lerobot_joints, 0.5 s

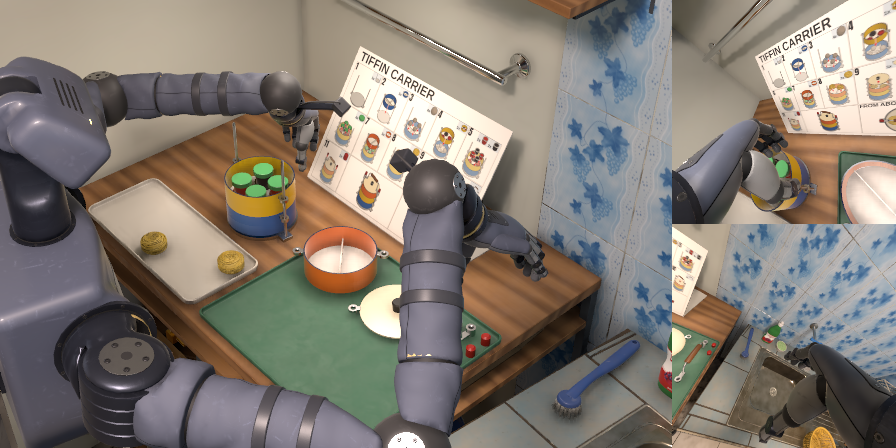R joints 84 46 -53 104 -117 99 -134, 569 -228 392, 0 0 -100, 100 0 0, 96, tips 15 -12 123, 21 106 124, 4 106 125, -13 107 122, -28 104 102. L joints 71 56 -70 95 43 -93 84, 601 389 203, 0 0 -100, -64 -77 0, 50, tips 15 -16 124, 21 -81 125, 4 -81 125, -13 -79 122, -28 -77 109. Torso joints 711. Base. Camera -93 -1064 1332, 36 69 -63, 88 -47 -1
{"right_j1.pos": 84.2, "right_j2.pos": 46.4, "right_j3.pos": -53.3, "right_j4.pos": 104.4, "right_j5.pos": -116.7, "right_j6.pos": 99.2, "right_j7.pos": -133.6, "right_grip.pos": 100, "right_thumb_x.pos": 15.0, "right_thumb_y.pos": -12.0, "right_thumb_z.pos": 123.1, "right_index_x.pos": 21.1, "right_index_y.pos": 105.6, "right_index_z.pos": 124.2, "right_middle_x.pos": 4.0, "right_middle_y.pos": 106.3, "right_middle_z.pos": 125.3, "right_ring_x.pos": -12.5, "right_ring_y.pos": 106.7, "right_ring_z.pos": 121.6, "right_little_x.pos": -28.1, "right_little_y.pos": 104.4, "right_little_z.pos": 102.2, "left_j1.pos": 71.2, "left_j2.pos": 55.7, "left_j3.pos": -69.7, "left_j4.pos": 94.6, "left_j5.pos": 43.0, "left_j6.pos": -92.5, "left_j7.pos": 84.3, "left_grip.pos": 52, "left_thumb_x.pos": 15.0, "left_thumb_y.pos": -15.5, "left_thumb_z.pos": 124.5, "left_index_x.pos": 20.8, "left_index_y.pos": -80.7, "left_index_z.pos": 125.5, "left_middle_x.pos": 4.1, "left_middle_y.pos": -80.9, "left_middle_z.pos": 125.5, "left_ring_x.pos": -12.6, "left_ring_y.pos": -78.5, "left_ring_z.pos": 121.8, "left_little_x.pos": -27.8, "left_little_y.pos": -77.3, "left_little_z.pos": 109.3, "t1.pos": 711.4, "forward.pos": 0.0, "left.pos": 0.0, "turn_left.pos": 0.0}

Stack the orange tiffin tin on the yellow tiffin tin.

{"right_j1.pos": 84.3, "right_j2.pos": 46.3, "right_j3.pos": -53.2, "right_j4.pos": 104.4, "right_j5.pos": -116.6, "right_j6.pos": 99.3, "right_j7.pos": -133.5, "right_grip.pos": 100, "right_thumb_x.pos": 14.9, "right_thumb_y.pos": -12.0, "right_thumb_z.pos": 123.1, "right_index_x.pos": 21.1, "right_index_y.pos": 105.6, "right_index_z.pos": 124.3, "right_middle_x.pos": 3.9, "right_middle_y.pos": 106.3, "right_middle_z.pos": 125.3, "right_ring_x.pos": -12.6, "right_ring_y.pos": 106.7, "right_ring_z.pos": 121.6, "right_little_x.pos": -28.2, "right_little_y.pos": 104.3, "right_little_z.pos": 102.2, "left_j1.pos": 67.0, "left_j2.pos": 41.1, "left_j3.pos": -73.6, "left_j4.pos": 80.7, "left_j5.pos": 36.1, "left_j6.pos": -90.4, "left_j7.pos": 93.5, "left_grip.pos": 20, "left_thumb_x.pos": 14.9, "left_thumb_y.pos": -27.9, "left_thumb_z.pos": 124.5, "left_index_x.pos": 20.7, "left_index_y.pos": -62.9, "left_index_z.pos": 125.6, "left_middle_x.pos": 4.1, "left_middle_y.pos": -63.0, "left_middle_z.pos": 125.6, "left_ring_x.pos": -12.7, "left_ring_y.pos": -62.6, "left_ring_z.pos": 121.9, "left_little_x.pos": -27.8, "left_little_y.pos": -65.3, "left_little_z.pos": 109.3, "t1.pos": 711.2, "forward.pos": 0.0, "left.pos": 0.0, "turn_left.pos": 0.0}
